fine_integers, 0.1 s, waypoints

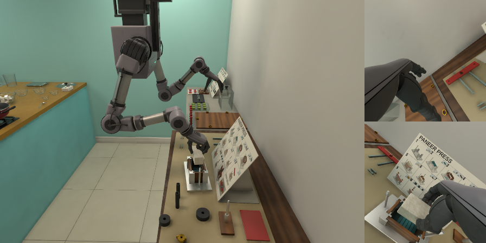R 337 -272 177, -1 7 -100, 98 19 0, 41, tips 15 19 124, 23 76 125, 5 75 125, -12 43 56, -28 40 51. L 449 280 335, 0 0 -100, -100 0 0, 96, tips 15 12 123, 26 -105 124, 5 -106 125, -16 -106 122, -40 -102 103. Base. Camera 307 -1250 788, -5 91 -41, 100 5 0
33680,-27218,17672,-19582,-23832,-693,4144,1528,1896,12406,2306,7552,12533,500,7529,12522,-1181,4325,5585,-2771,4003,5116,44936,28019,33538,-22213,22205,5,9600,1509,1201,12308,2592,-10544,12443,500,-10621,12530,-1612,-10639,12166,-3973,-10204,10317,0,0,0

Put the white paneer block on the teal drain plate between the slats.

33436,-26231,14348,-20417,-23379,-461,2658,1593,3166,12225,2227,6874,12429,500,6923,12376,-1162,4238,5579,-2752,4014,5118,44940,27989,33495,-22220,22216,-1,9600,1500,1197,12309,2592,-10542,12444,500,-10618,12530,-1612,-10638,12166,-3972,-10202,10318,34,23,2
